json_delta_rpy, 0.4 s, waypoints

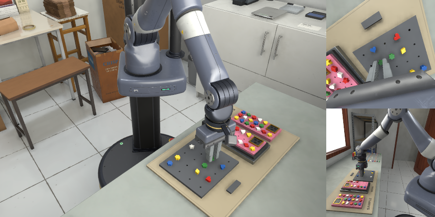R 537 199 857, 0 0 -100, 46 -89 0, 14. Base. Camera 1116 5 1470, -80 6 -59, 8 100 -1

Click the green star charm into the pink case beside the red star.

{"arm": {"position": {"x": -27.7, "y": 24.7, "z": 35.6}, "rotation": {"roll": 0.0, "pitch": 0.1, "yaw": -2.3}, "grip": 0.00}}
